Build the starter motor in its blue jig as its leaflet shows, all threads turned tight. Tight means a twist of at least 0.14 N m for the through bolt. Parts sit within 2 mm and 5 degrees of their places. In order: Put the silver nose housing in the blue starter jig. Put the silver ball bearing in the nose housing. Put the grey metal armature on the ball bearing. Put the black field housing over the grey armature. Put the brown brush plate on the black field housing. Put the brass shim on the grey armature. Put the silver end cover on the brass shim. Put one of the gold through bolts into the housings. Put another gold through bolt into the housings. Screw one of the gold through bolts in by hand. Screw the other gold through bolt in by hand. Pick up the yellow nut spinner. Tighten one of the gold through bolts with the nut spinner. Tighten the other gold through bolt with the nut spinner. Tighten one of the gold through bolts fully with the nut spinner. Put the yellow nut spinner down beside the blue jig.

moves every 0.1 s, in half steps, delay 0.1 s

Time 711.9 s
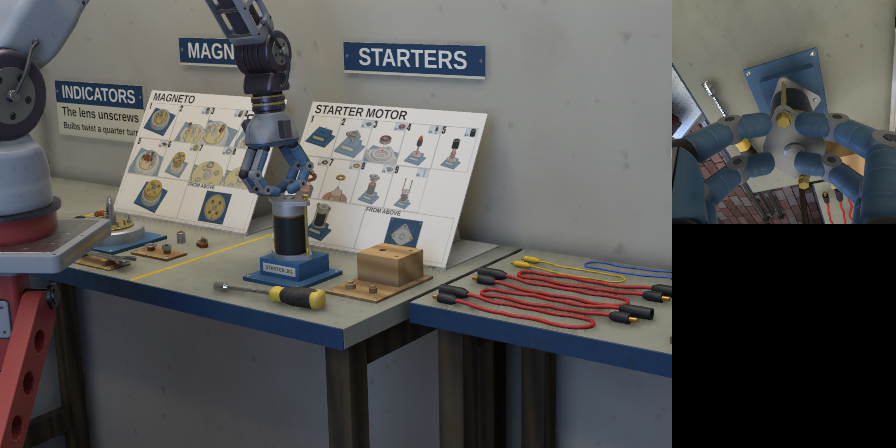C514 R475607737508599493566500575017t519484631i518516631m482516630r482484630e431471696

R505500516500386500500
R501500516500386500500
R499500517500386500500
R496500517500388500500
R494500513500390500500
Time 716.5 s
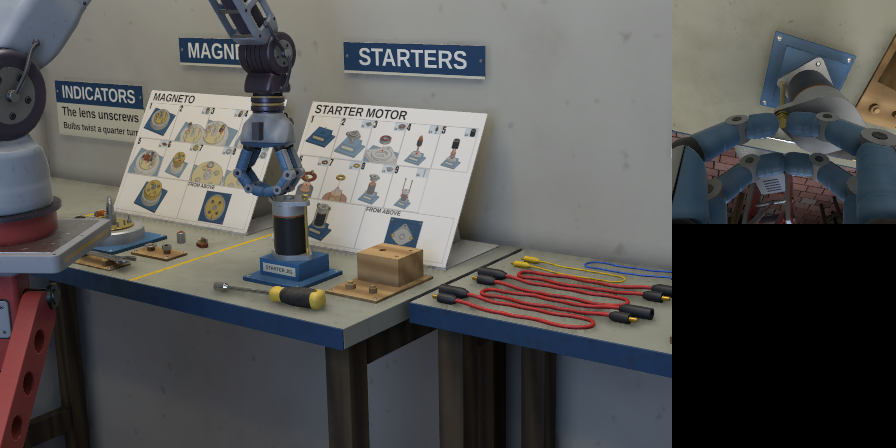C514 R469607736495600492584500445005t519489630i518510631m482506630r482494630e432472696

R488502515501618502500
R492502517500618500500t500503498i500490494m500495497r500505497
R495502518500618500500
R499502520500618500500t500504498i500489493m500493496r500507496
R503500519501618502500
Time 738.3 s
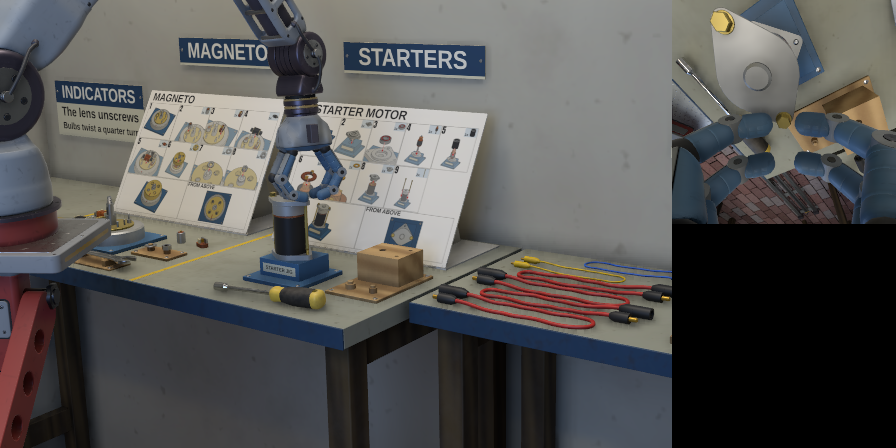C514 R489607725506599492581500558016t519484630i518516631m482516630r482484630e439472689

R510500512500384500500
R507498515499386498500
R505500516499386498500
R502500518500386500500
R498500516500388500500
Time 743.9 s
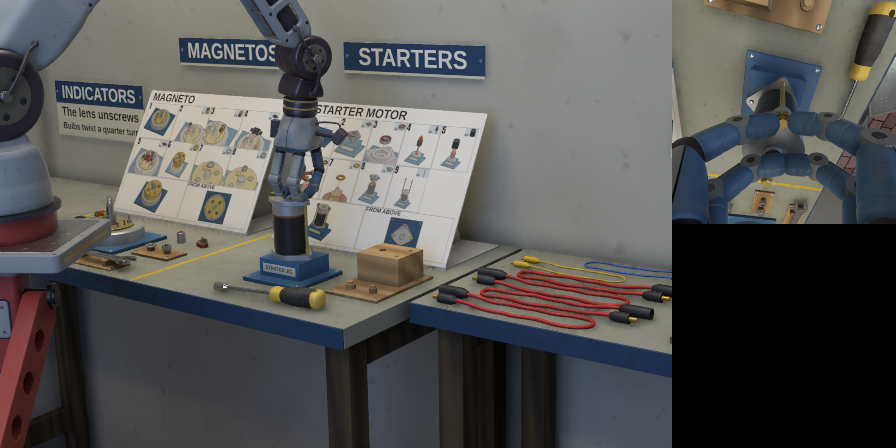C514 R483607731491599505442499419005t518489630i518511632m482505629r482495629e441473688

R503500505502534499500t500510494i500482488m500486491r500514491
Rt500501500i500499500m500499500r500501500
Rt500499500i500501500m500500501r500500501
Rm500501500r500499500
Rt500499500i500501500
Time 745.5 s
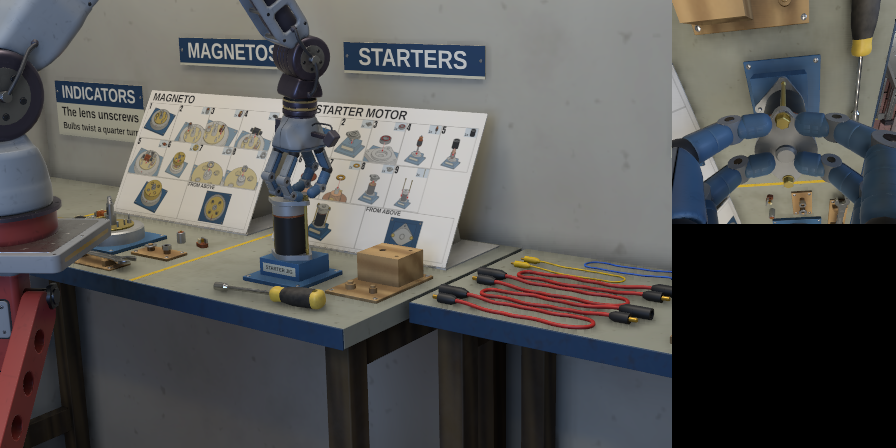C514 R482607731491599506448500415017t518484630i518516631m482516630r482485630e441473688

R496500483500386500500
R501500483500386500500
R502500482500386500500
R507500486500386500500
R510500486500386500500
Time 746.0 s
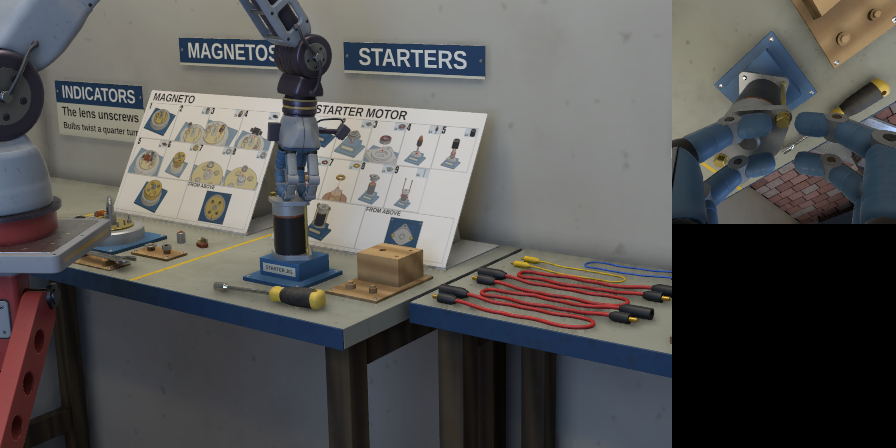C514 R482607727491599496545500411017t518484630i518516631m482516630r482485630e441473689

R514500489498386501500
R513500491497386499500
R516500495500386500500
R515500497500384500500
R517500501500384500500
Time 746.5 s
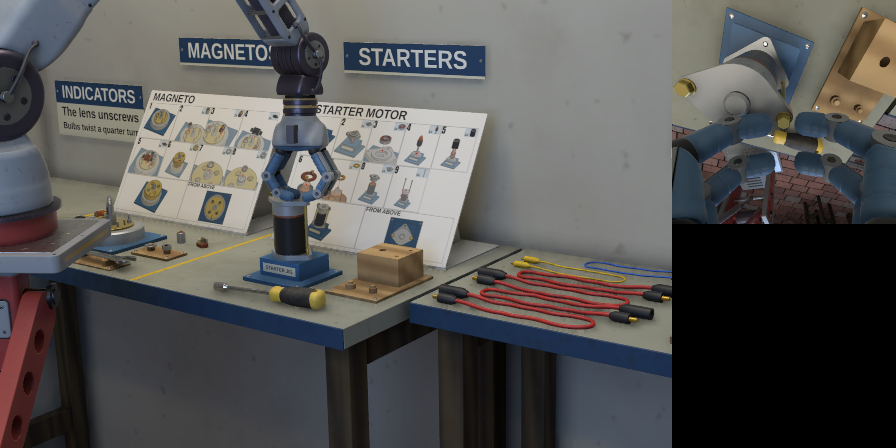C514 R486607724498599490598500481017t518484630i518516631m482516630r482485630e440473690

R515500505500386500500
R517500508500386500500
R514500510500386500500
R510498512500386500500
R507498515500386500500
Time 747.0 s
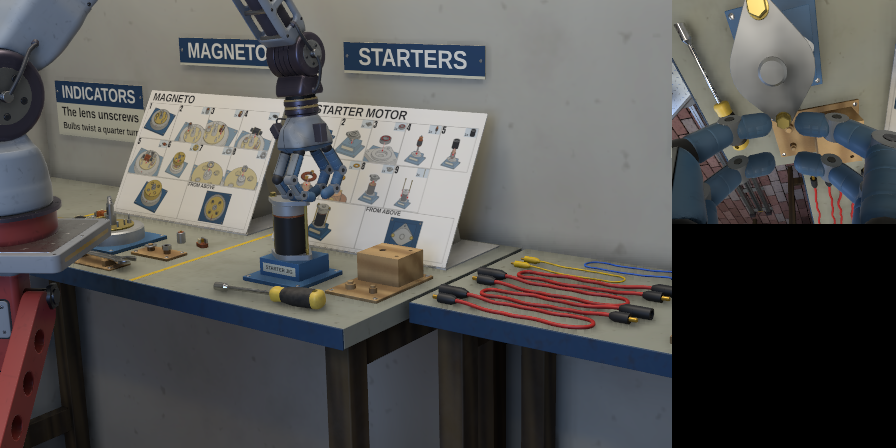C514 R490607726508599494560500580017t518484630i518516631m482516630r482485630e439472689

R504500517500386500500
R502500518500386500500
R499500517500388500500
R495500515500390500500
R491500513500390500500
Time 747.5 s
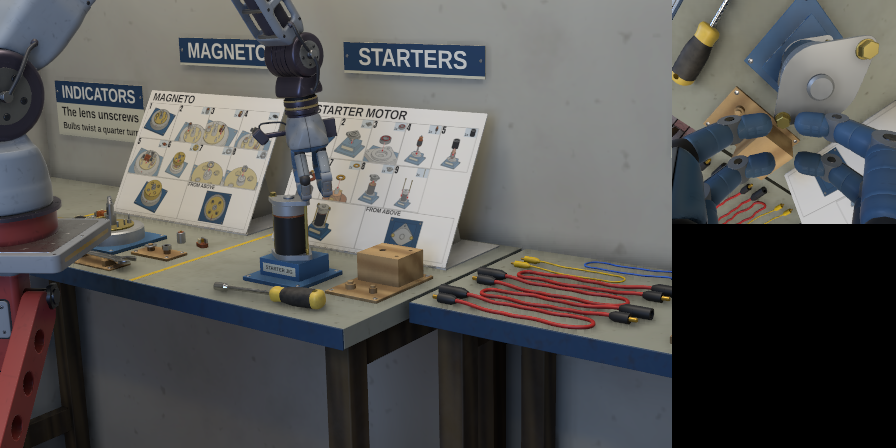C514 R491607730510599503475500597017t518484630i518516631m482516630r482485630e439471688

R491500513500390500500
R488500510500390500500
R488500508500404500500
R492500503500442500500
hold
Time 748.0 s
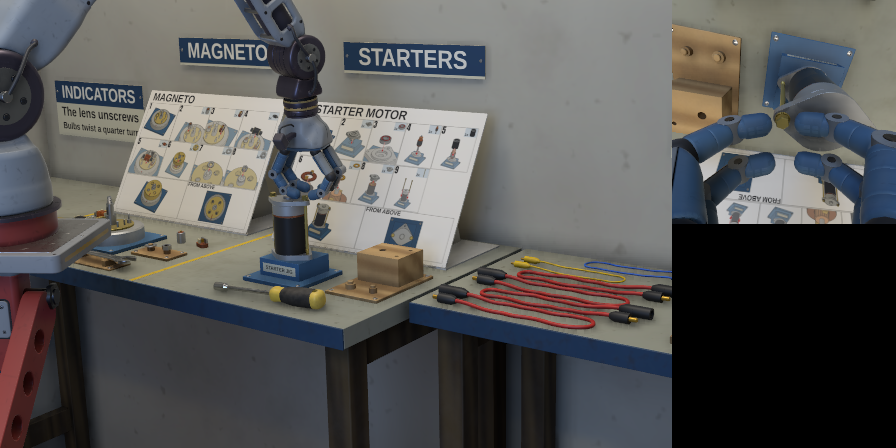C514 R488607733503599510405500532017t518484630i518516631m482516630r482485630e440471688

hold
R501500502
R501500502500502500500t500502500i500498500m500499500r500501500
Rt500505500i500495500m500495500r500505500
Rt500505500
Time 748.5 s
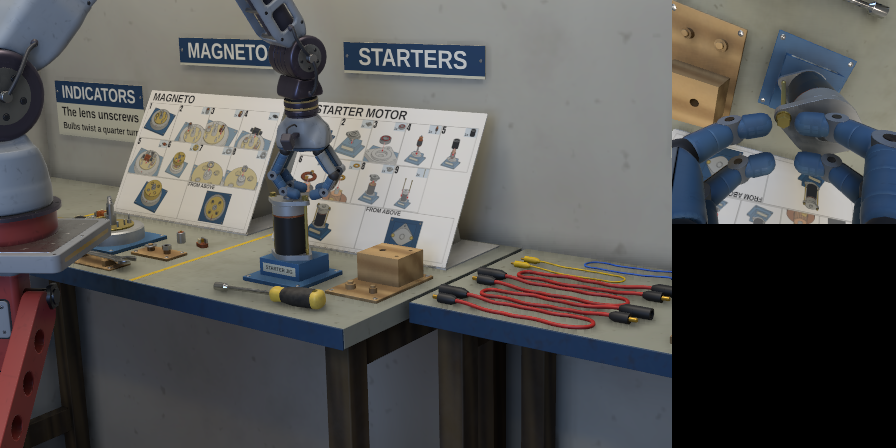C514 R488607733503599510404500529016t518484630i518516631m482516630r482485630e440472688

Rt500504500i500495500m500495500r500505500
Rt500503500i500495500m500495500r500505500
Rt500498500i500499500m500495500r500505500
Rm500495500r500505500
R500502500t500500499i500499499m500498500r500502500
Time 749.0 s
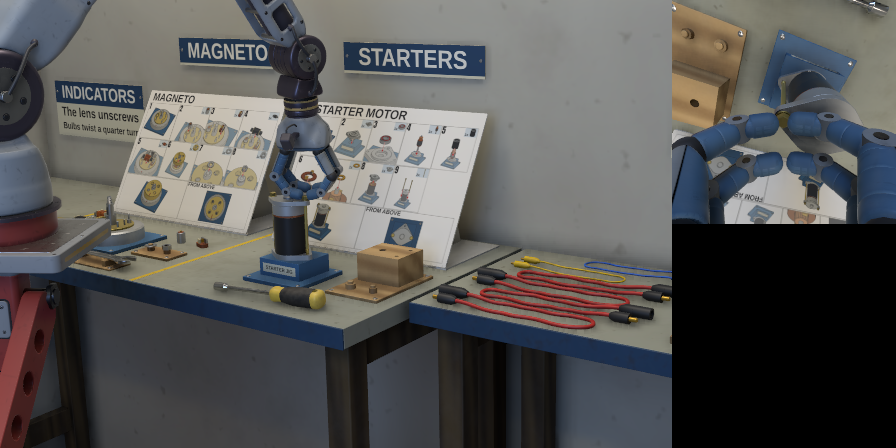C514 R488607733503599510404500529007t518488631i518511631m482508630r482493630e440472688

Rt500508496i500488493m500491494r500509494
Rt500515491i500478485m500481485r500519485
R500500500500502500500t500518487i500473479m500476479r500524479
R503500501500516500500t500518487i500472478
R506500498500534500500t500519486i500471477m500475479r500525479
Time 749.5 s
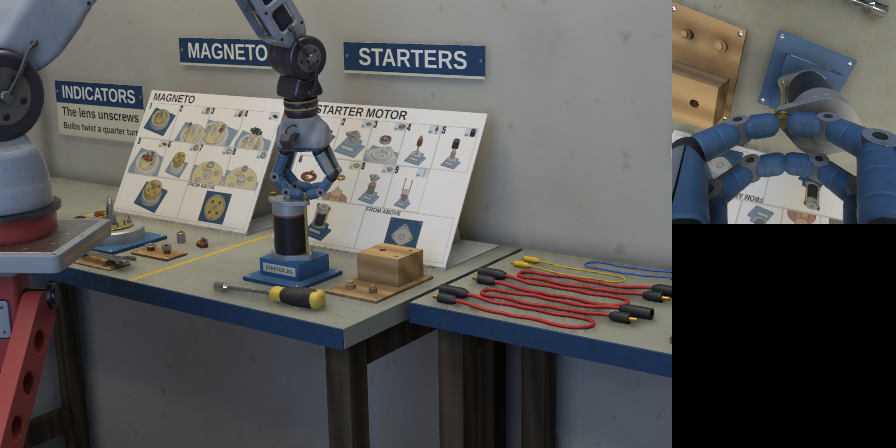C514 R488607733503599510405500531005t518490630i518510631m482506629r482495629e440472688

R508500495500564500500m500476481
R512502492502590499500r500524480
R511502491500604500500
R509502487500608500500
R507502486500610500500
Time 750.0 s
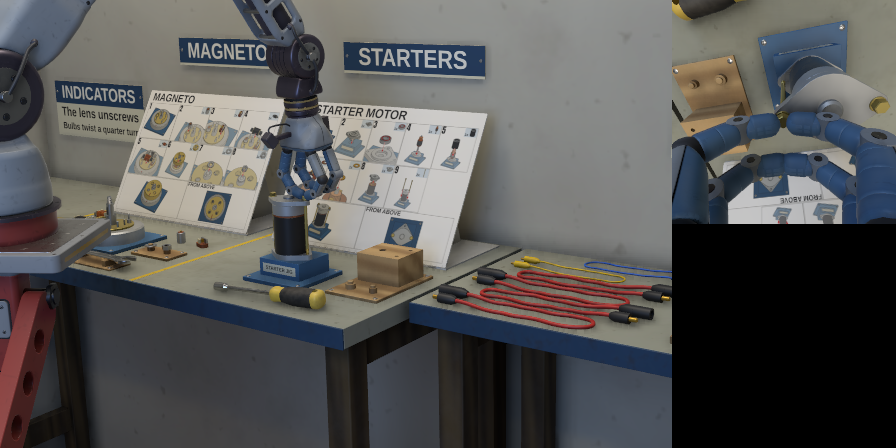C514 R490607731508599506446500584004t518490630i518510631m482505628r482495629e439472688

R504502483500610500500
R501502483500614500500
R496502483500616500500
R493502485500618500500
R489502486500618500500
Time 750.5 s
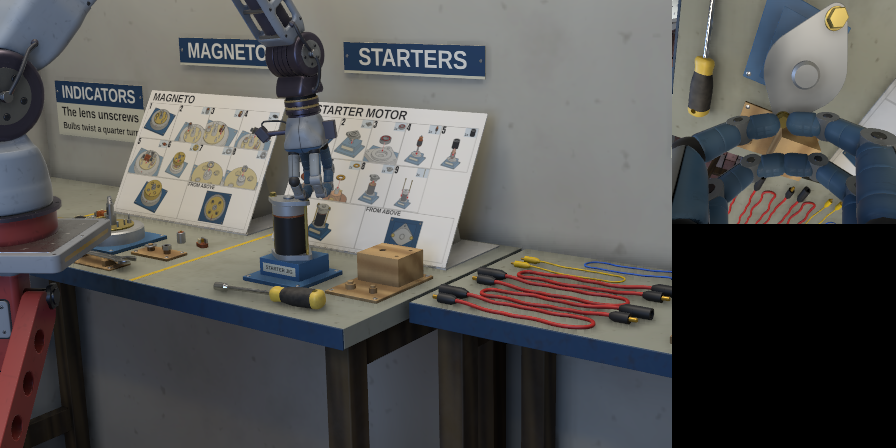C514 R491607727509599496541500591004t518490630i518510631m482505628r482495629e439472689

R488500489500618500500
R485500491500620500500
R482500495500620500500
R483500499500618500500
R482500502500618500500
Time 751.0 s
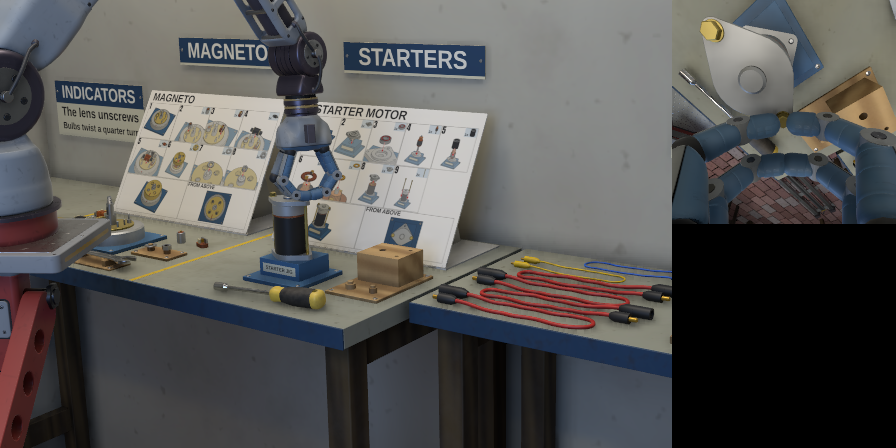C514 R487607724501600490600500510004t518490630i518510631m482505628r482495629e440473689

R483500506500618500500
R484500508500618500500
R486500511501618502500
R488500515501618502500
R492500517500618500500
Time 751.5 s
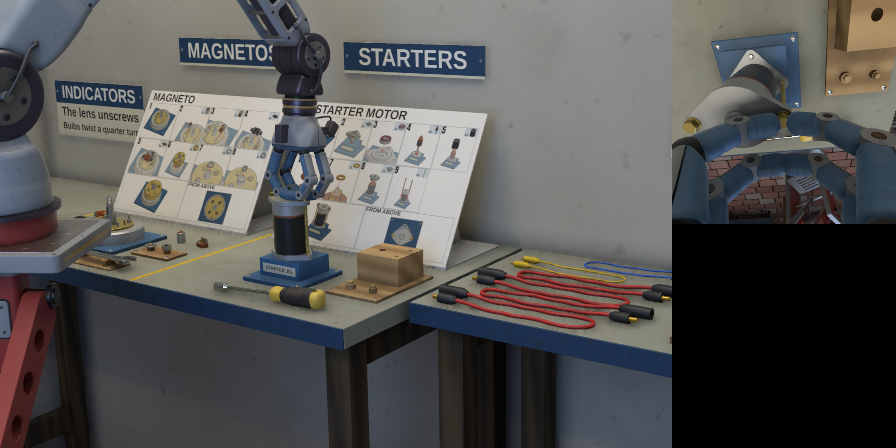C514 R483607726492599494559500419004t518490631i518510631m482505628r482495629e441473689

R495500518500618500500
R499500517500618500500
R502500518500618500500
R506500517500618500500
R507500515502600499500
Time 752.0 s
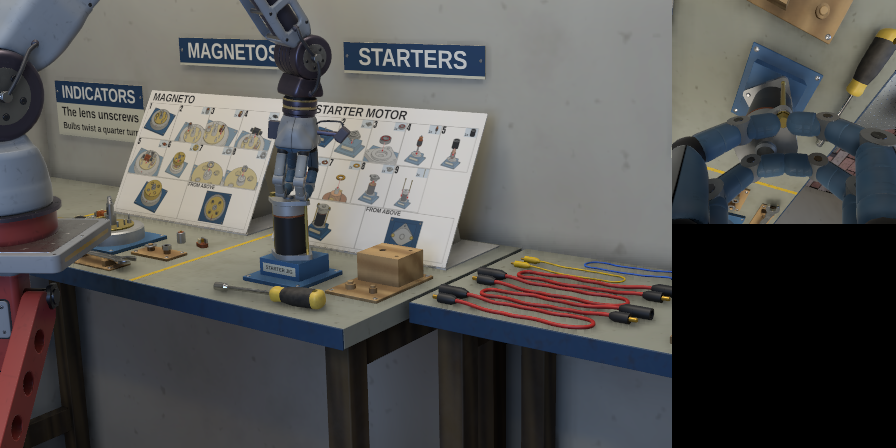C514 R482607731491599504459500409004t518490631i518510631m482505628r482495629e441473688

R505500508502566499500
R503500505500534500500t500510493i500483489m500486491r500514491
R501500502t500500499i500499500m500499500r500501500
Rt500499500i500501500m500500501r500500501
Rt500499500m500501500r500499500
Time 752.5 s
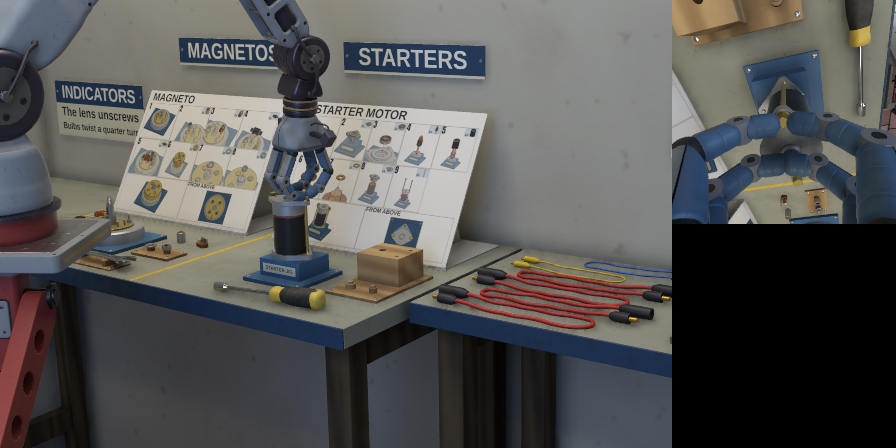C514 R483607732493599507425500434004t518490630i518510632m482505629r482495629e441472688

Rt500499500i500501500
Rt500498500i500501500m500500499r500499499
Rt500494500i500505500m500504499r500496499
Rt500494500i500507499m500508500r500492500
Rt500497500i500505499m500508501
Ri500501499r500495501
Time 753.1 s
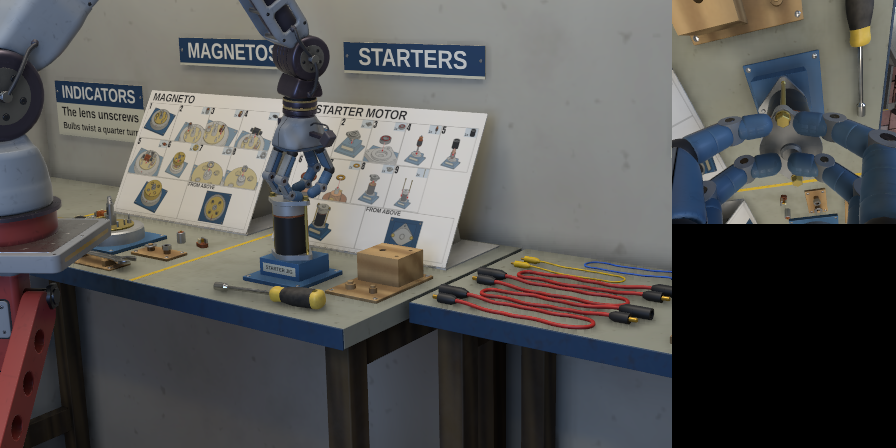C514 R483607732493599507426500433018t518483630i518517631m482513629r482487630e441472688

Rr500497501
Ri500499500
R498500497500476500500
R495500492500434500500
R492500488500400500500
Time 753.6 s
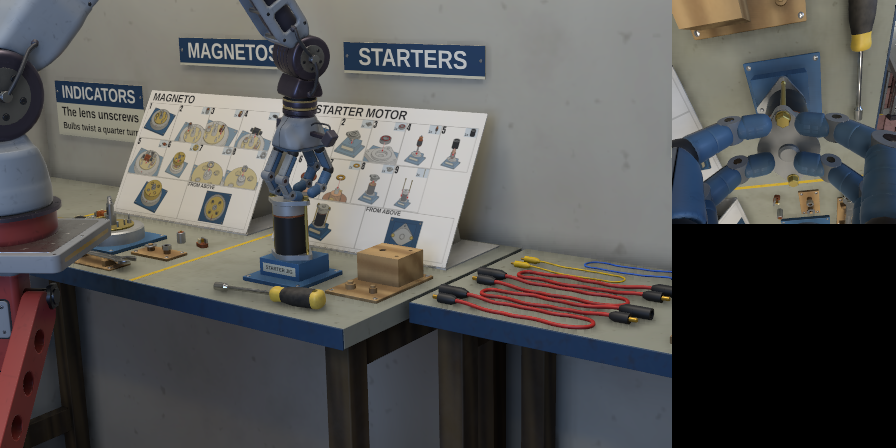C514 R483607732493599507434500425017t518484630i518516631m482515630r482484630e441472688

R493500485500388500500
R496500483500386500500
R500500481500386500500
R504500483498384501500
R506500484498384501500
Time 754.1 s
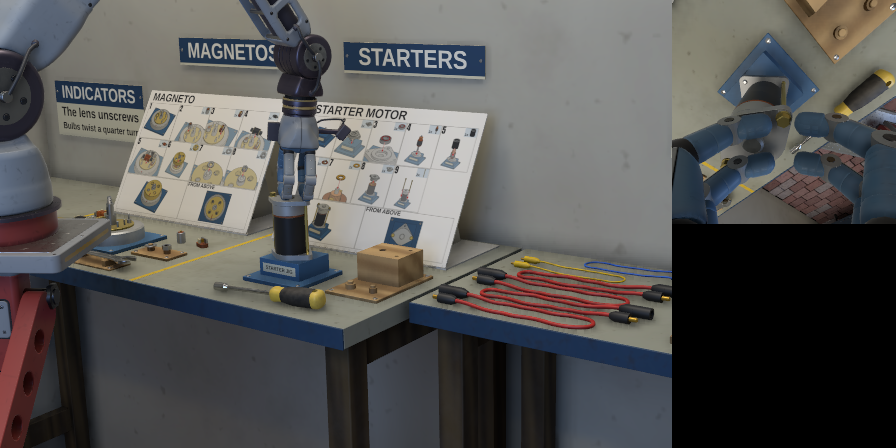C514 R482607727491599496536500407017t518484630i518516631m482515630r482484630e441473689

R510500486500386500500
R513500487500386500500
R513500491500386500500
R516500495500386500500
R516500499500386500500
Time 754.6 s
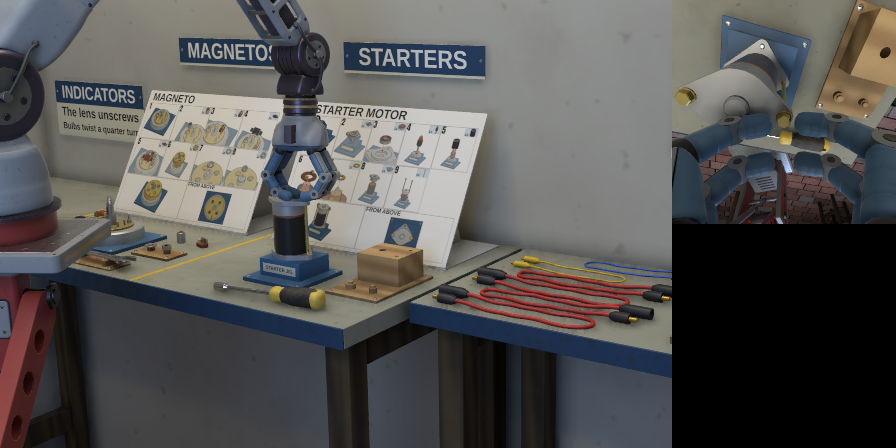C514 R486607724498599490598500481017t518484630i518516631m482515630r482484630e440473689

R518500502500386500500
R515500505500386500500
R516500506500386500500
R512500511499386498500
R511500514499386498500
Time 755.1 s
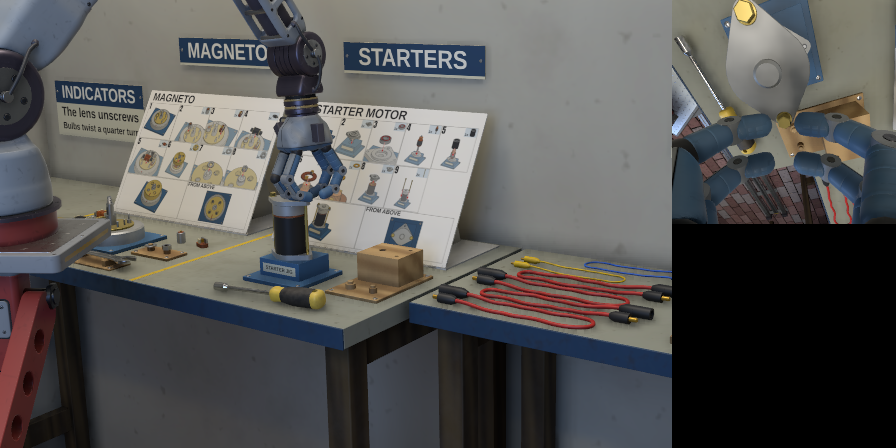C514 R490607725508599493568500573017t518484630i518516631m482515630r482484630e439472689

R508498516500386500500
R505500516500386500500
R501500516500386500500
R498500516500388500500
R495500515500390500500
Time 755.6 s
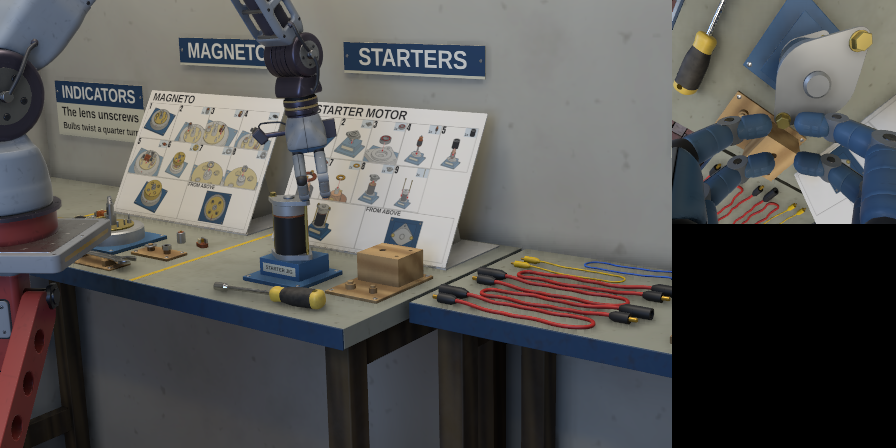C514 R491607730510599503475500597017t518484630i518516631m482515630r482484630e439471688

R493500514500390500500
R490500514500390500500
R488500510500390500500
R488500508500404500500
R493500504500442500500
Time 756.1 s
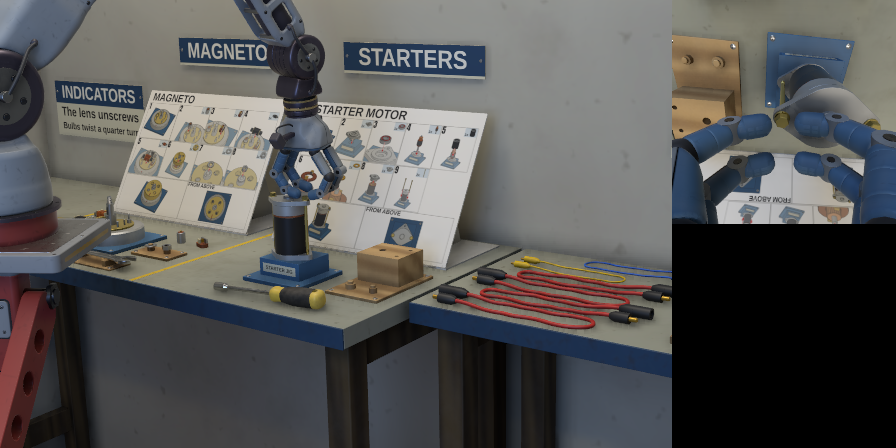C514 R488607733504599510407500537017t518484630i518516631m482515630r482484630e440471688

R498500501500478500500
hold
hold
R500502500500502500500
R500502500500504500500t500502500i500498500m500499500r500502500
R500502500500504500500t500505500i500495500m500496500r500505500
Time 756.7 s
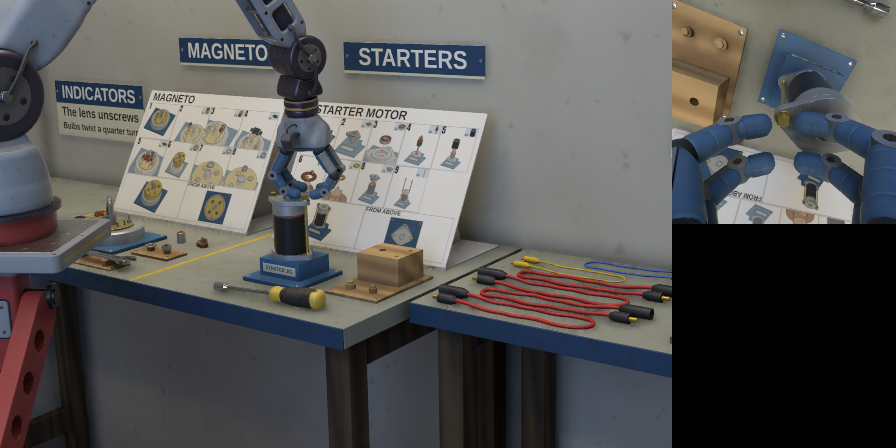C514 R488607733503599510404500529016t518484630i518516631m482515630r482484630e440472688

hold
Rt500504500i500495500m500496500r500505500
Rt500503500i500495500m500496500r500505500
Rt500498500i500499500m500496500r500505500
Rm500496500r500505500
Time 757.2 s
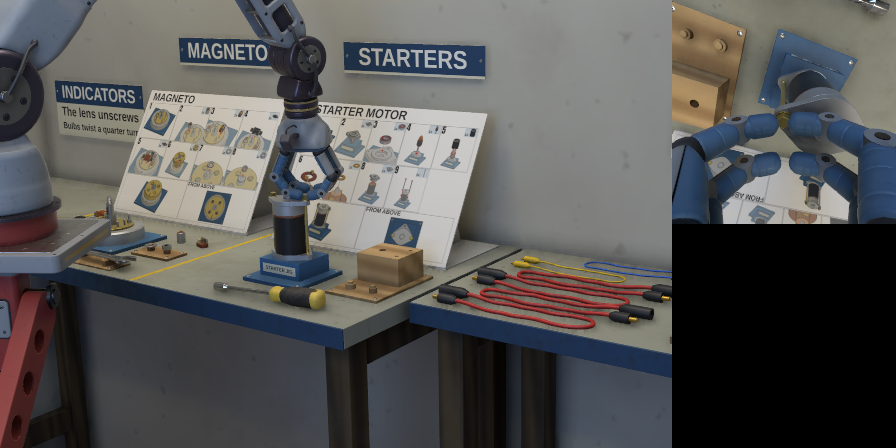C514 R488607733503599510405500530006t518489631i518511631m482510630r482491631e440472688

Ri500500499m500496500r500504500
Rm500496500
Rt500508496i500488493m500491494r500510493
Rt500515491i500478485m500481485r500519484
Rt500518488i500474480m500476479r500525478
